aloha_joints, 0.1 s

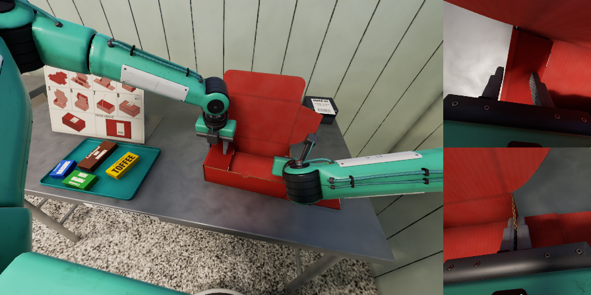R joints 95 33 -113 129 24 -86 110, 574 -112 51, 84 -3 -54, -3 -100 1, 2. L joints 119 28 -125 109 101 -62 71, 561 121 67, 13 1 -99, -3 -100 -2, 43. Torso joints 484. Base. Head 12 44. Camera 134 16 499, 70 15 -70, 21 -98 0
[2.081, 0.495, -2.180, 1.908, 1.768, -1.087, 1.231, 0.39, 1.663, 0.584, -1.981, 2.245, 0.414, -1.507, 1.912, 0.02, 0.484, 0.000, 0.000, 0.000, 0.208, 0.768]

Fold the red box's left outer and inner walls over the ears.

[2.073, 0.427, -2.213, 1.895, 1.723, -1.140, 1.296, 0.31, 1.650, 0.576, -2.002, 2.245, 0.361, -1.519, 1.924, 0.00, 0.483, 0.000, 0.000, 0.000, 0.209, 0.767]
